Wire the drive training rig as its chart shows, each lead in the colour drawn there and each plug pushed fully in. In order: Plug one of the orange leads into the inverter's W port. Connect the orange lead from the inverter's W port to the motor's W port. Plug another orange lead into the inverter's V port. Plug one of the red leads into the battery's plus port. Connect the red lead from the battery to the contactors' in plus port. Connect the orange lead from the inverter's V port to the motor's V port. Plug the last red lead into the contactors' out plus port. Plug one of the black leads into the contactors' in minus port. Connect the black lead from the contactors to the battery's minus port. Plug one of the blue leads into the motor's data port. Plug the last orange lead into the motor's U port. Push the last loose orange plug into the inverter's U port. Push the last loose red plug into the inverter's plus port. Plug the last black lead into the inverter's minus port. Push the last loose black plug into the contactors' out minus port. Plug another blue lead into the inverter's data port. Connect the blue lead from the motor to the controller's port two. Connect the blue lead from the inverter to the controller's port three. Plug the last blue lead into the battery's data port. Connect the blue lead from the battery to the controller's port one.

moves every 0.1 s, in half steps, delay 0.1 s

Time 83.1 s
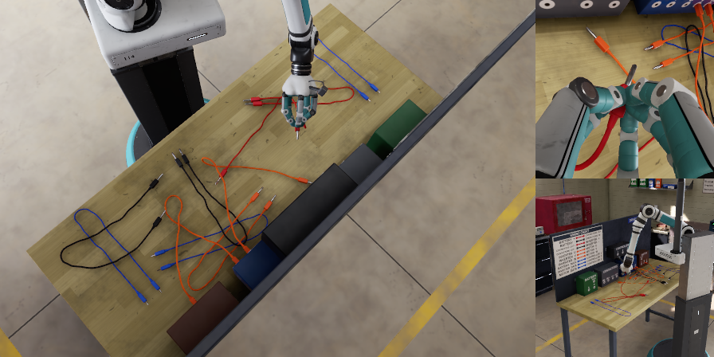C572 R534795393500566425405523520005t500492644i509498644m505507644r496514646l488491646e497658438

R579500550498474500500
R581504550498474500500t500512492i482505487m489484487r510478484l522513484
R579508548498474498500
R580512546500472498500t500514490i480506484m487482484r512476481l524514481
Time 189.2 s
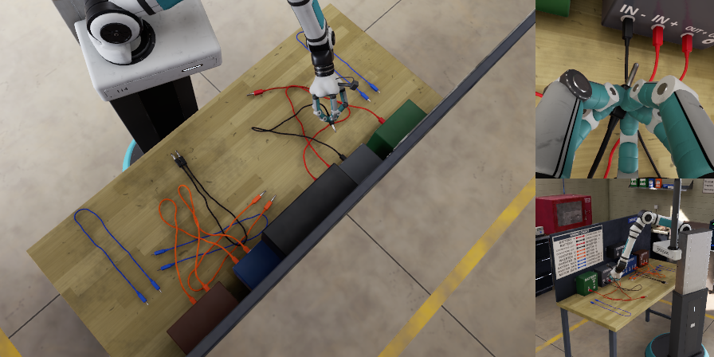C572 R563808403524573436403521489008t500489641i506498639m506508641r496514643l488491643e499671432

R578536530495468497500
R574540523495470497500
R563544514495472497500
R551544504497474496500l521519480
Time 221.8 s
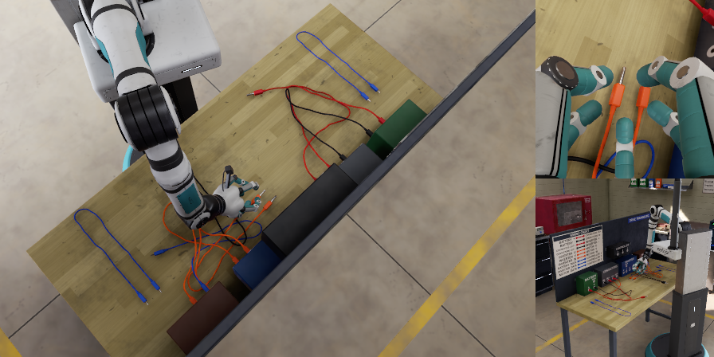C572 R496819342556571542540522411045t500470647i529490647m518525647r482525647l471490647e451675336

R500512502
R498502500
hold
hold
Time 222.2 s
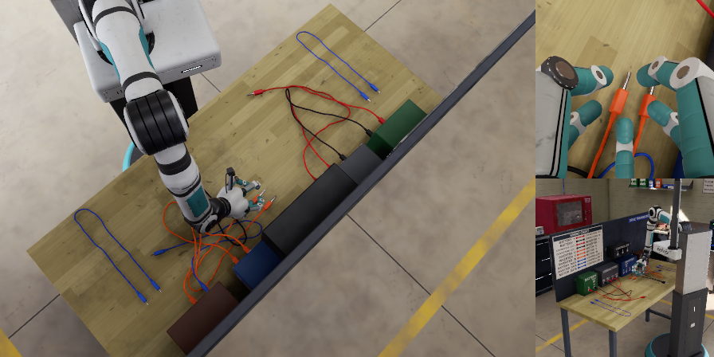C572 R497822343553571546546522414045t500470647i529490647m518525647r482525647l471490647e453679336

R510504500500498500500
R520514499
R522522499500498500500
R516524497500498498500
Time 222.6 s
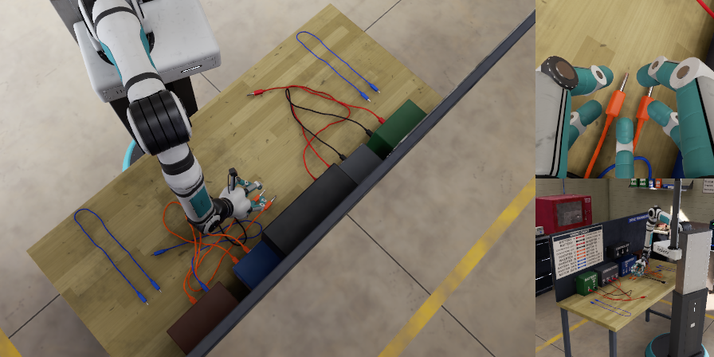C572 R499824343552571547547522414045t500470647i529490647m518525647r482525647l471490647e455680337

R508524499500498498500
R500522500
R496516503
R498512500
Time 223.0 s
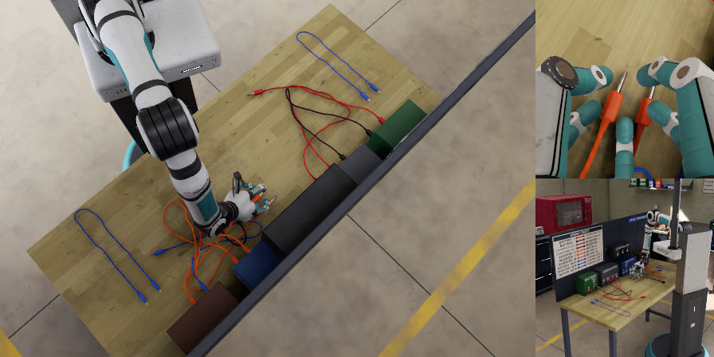C572 R501829342552571548548522415045t500470647i529490647m518525647r482525647l471490647e457687336

hold
hold
Rt500503500i498501500m499498500r499500501l500502501
Rt500506500i495502500m497496500r502497501l503503501
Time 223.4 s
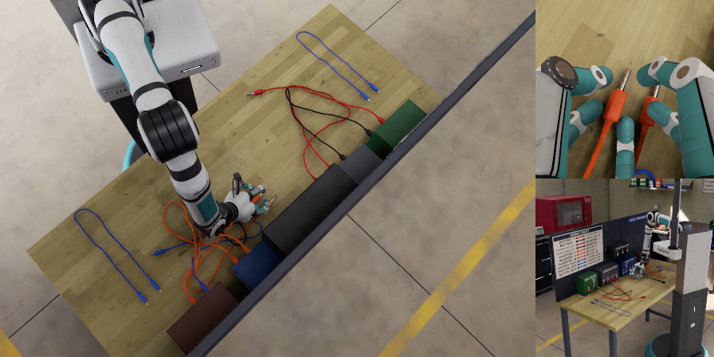C572 R501831342552571547548522415044t500470647i529490647m518525647r483524646l472489646e457688336

Rt500509500i492503500m495493500r503494501l506504501
Rt500510499i490503500m494491500r505492500l509504500
Rt500511500i489503500m493490500r506491500l510504500
Rt500507500i489504500m493490500r500499500l501500500
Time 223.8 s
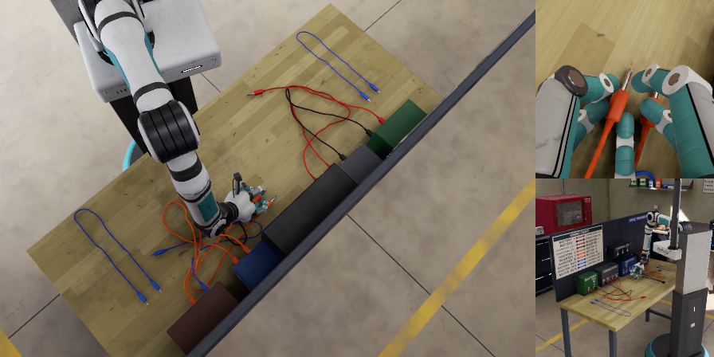C572 R502831342552571547548522415027t500480647i521493647m513518647r487519647l479493647e457688336

Rt500505500i494502499m496495499l499501499
Rt500504499i494502499m497496499
Rt500506497i493502495m496494495r507489495l512505495
Rt500512492i483505488m490485488r514479488l523509488
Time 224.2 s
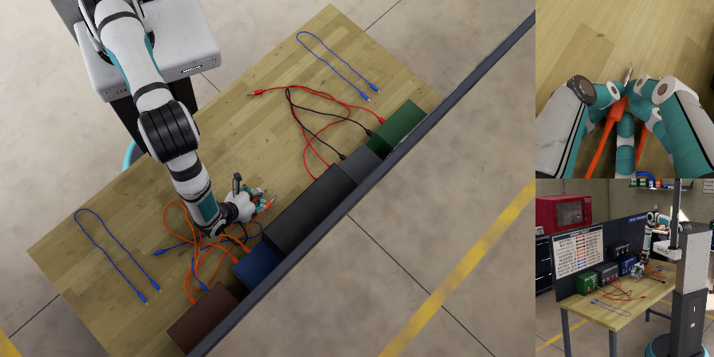C572 R502831342552571547548522415016t500488646i512496647m507510646r487519647l479492647e457688336

Rt500518487i475508480m485478480r519472479l531512479
Rr514474480l526514480
Rt500516488i476508480m485479480r514474479l527514479
Rt500514491i479507484m487482484r511477483l524513483
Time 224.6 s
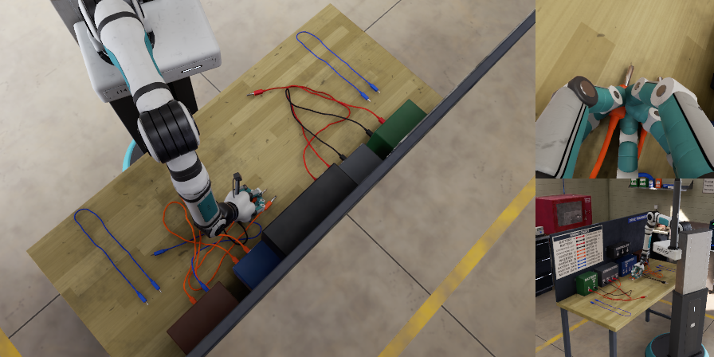C572 R501831342552571547548522415005t500492643i509498643m505507643r495514645l487491645e457688336

Rt500510494i484505489m490486489r508481488l518512488
Rl518512487
hold
Rm490486488
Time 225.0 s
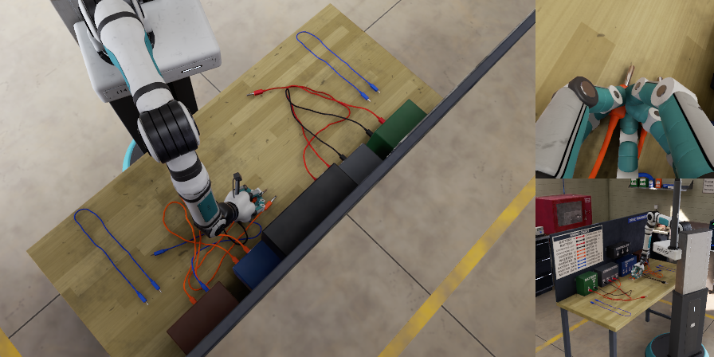C572 R502831342552571547548522415005t500492644i509498644m505507644r495515645l487491645e457688336

R493490497500502500500
R487478494500504500500
R480468489500506500500
R475460482502510498500
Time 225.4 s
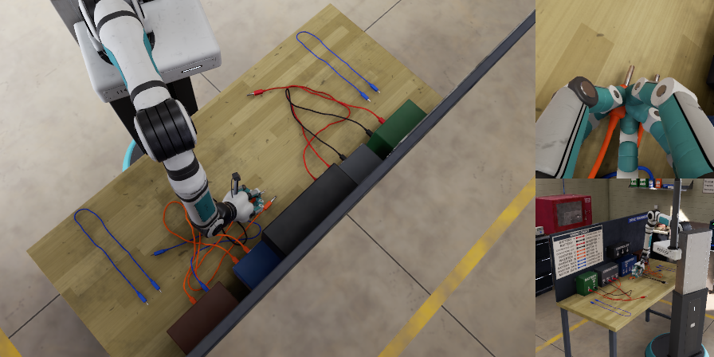C572 R500828341553571546546522414005t500492644i509498644m505507644r495515645l487491645e456686336

R468452475502514498500
R459444468502518498500
R447440462502522498500
R441442457502526498500
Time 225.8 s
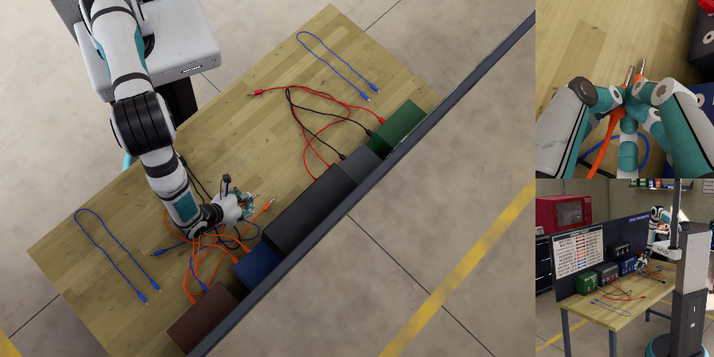C572 R493817334560569540536522409005t500492644i509498644m505507644r495515645l487491645e448677335

R438446453502528498500
R436452451502530498500
R436458451501530496500
R436462451501530496500
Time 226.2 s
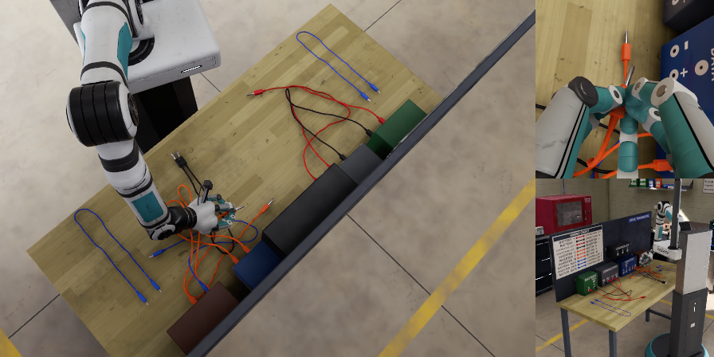C572 R479806323568568527515523404005t500492644i509498644m505507644r495515645l487491645e433666334

R437468449501532496500
R437474449500532498500
R439478449500532498500
R439482449499532496500t500511493i482505487m489485487r509480486l520512485
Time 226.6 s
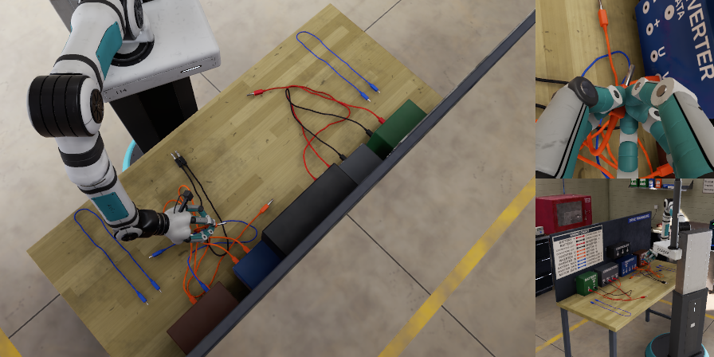C572 R466800311575566509492523403005t500492644i509498644m505507644r495515645l487491645e420661335

R442488451499534496500t500510494i484505489m490486488r509481487l519511487
R444492450499534496500
R445496450499534496500t500512492i481506486m489483486r510479485l521513484
R445500448499534496500t500514490i478507483m487481483r512476482l524514481
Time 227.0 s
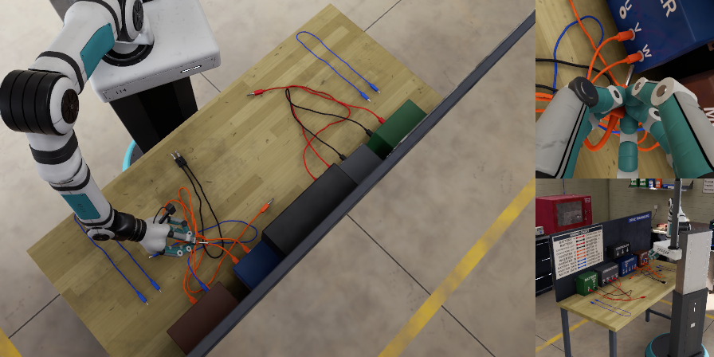C572 R453797299577563490468524408005t500492644i509498644m505507644r495514645l487491645e409660336

R449506447500534498500t500516488i476507480m486479480r513474479l527515478
R453510447498534498500
R457516448497534496500i476507481
R459522448497534496500l526515479
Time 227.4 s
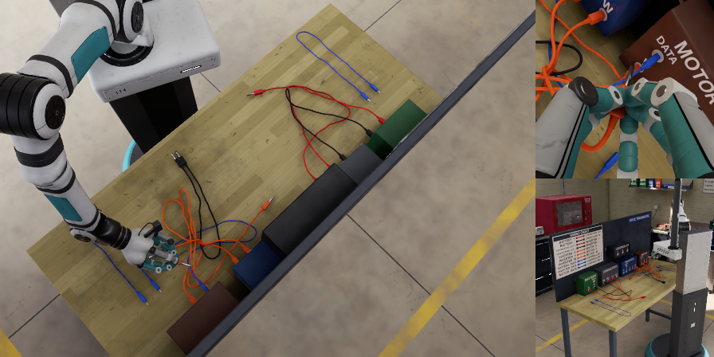C572 R442799286573561470446525419005t500492643i508498643m505507644r495514645l488491645e402663335

R465530447498534498500
R471538446498534498500
R481548446496534499500
R492558447496532499500
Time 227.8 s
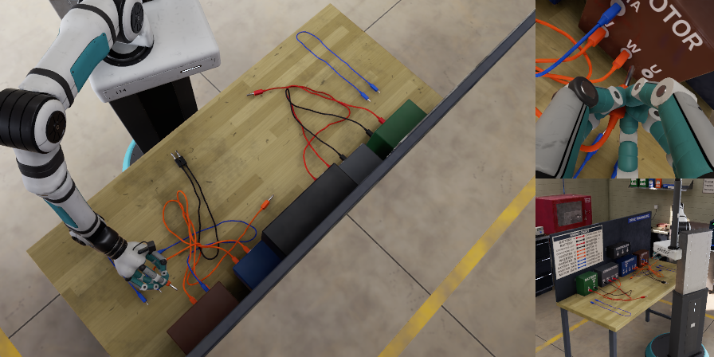C572 R435807273564559451428525435005t500492643i508498643m505507644r495514645l488491645e400671333

R503560455498526498500
R510556464498520498500
R512546476498514500500
R512534484498510500500
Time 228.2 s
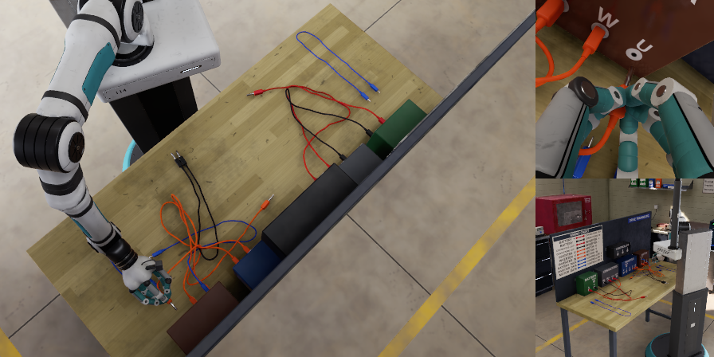C572 R435820263556557440418526449005t500492643i508498643m505507644r495514645l488491645e404685328

R507518493
hold
Rt500511493i482505488m489484487r509480486l520512486
Rt500510494i484505489m490485488r508481487l518512487
hold
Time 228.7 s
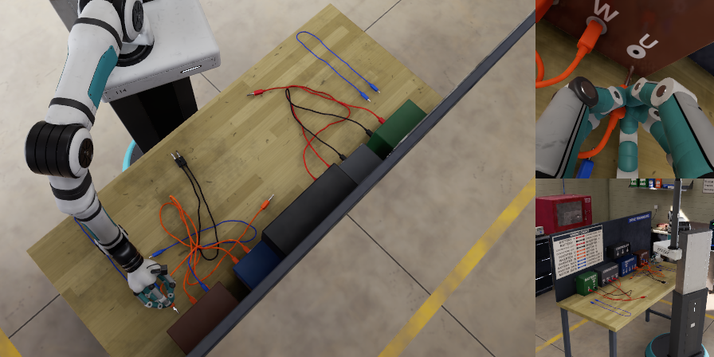C572 R436824261553557437416525452005t500492643i509498643m505507644r495514645l488491645e406690327

R507498495500498500500
R514500488
R514500488500498500500
R511498490i483505488r509481487l519512486
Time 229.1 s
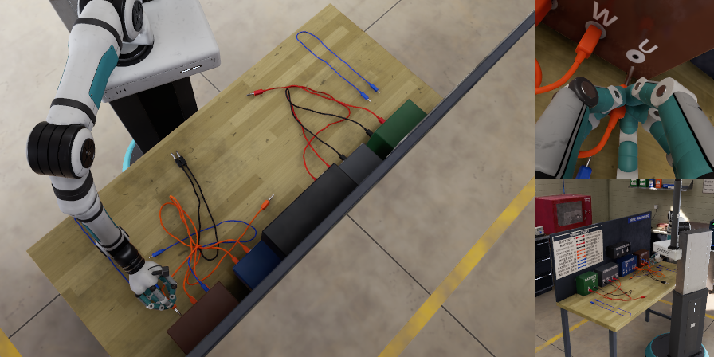C572 R438824260554557438417525451005t500492644i509498644m505507644r495514645l487491645e407691327

R507496493
R505496493
R505498495
R505498495
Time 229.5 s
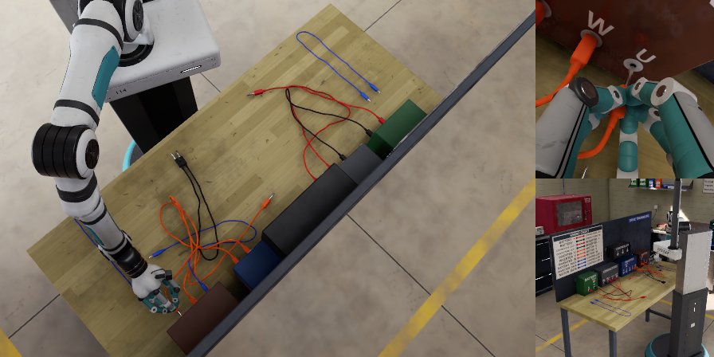C572 R440824258554557438417525450005t500492644i509498644m505507644r495514645l487491645e409691327

R504498497
hold
hold
hold
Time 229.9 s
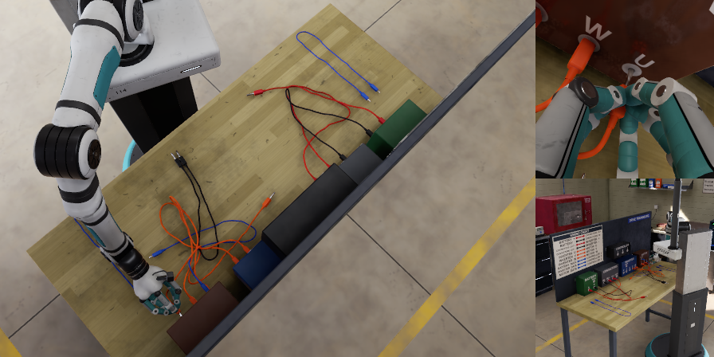C572 R441824257554557438417525450005t500492644i509498644m505507644r495514645l487491645e409691327

R505498495
R511498490
R512498488
R512496486t500512492i481506487m489484487r510479486l521513485
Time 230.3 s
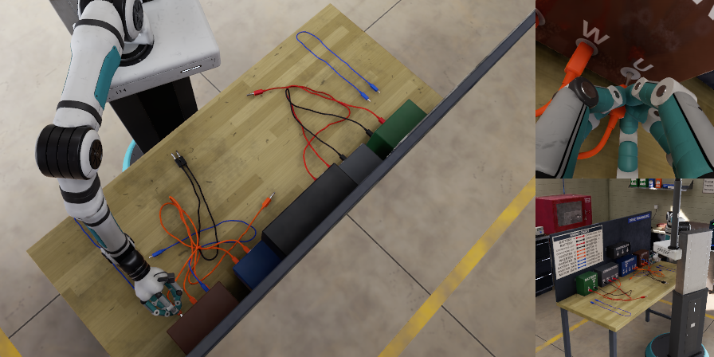C572 R442824256554557438417526450005t500492644i509498644m505507644r495514645l487491645e410692326

R516498485t500514491i479506484m487482484r511477483l523514482
R516498485t500516489i476507481m486480481r513475480l526515479
R517498481t500516488i475507480m485478480r514474479l527515478
R519498481
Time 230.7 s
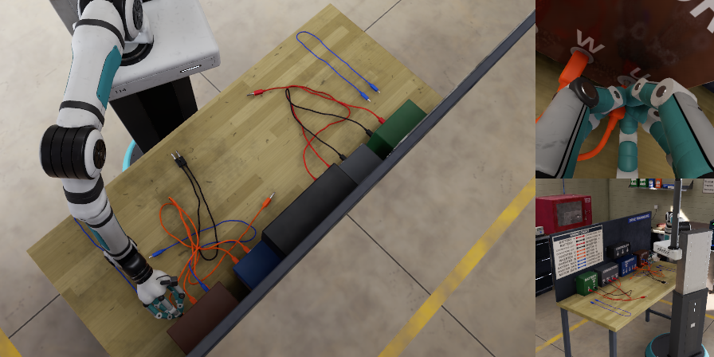C572 R444824254554557439417526451005t500492644i508498644m504508644r495514645l487491645e412692326

R516498485
Rm486478480
hold
hold
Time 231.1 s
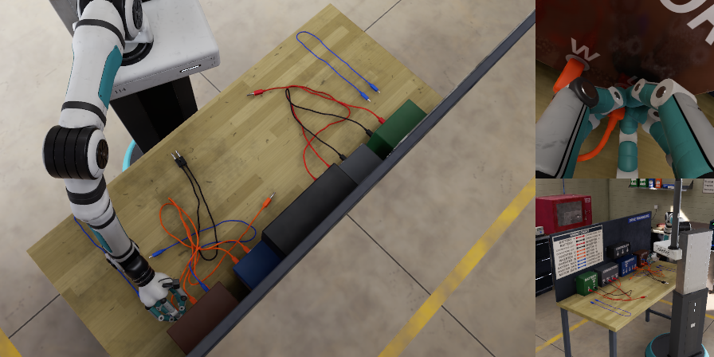C572 R445824252554558439417526451005t500493643i508499643m504508644r495514645l488491645e413693326

hold
hold
hold
hold
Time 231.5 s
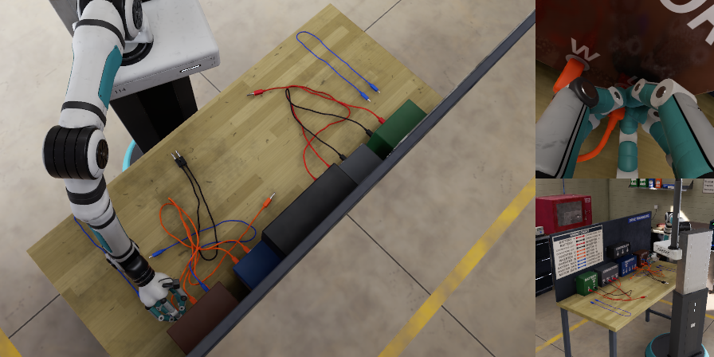C572 R445824252554558439417526451005t500493643i508499643m504508644r495514645l488491645e413693326

hold
hold
hold
hold
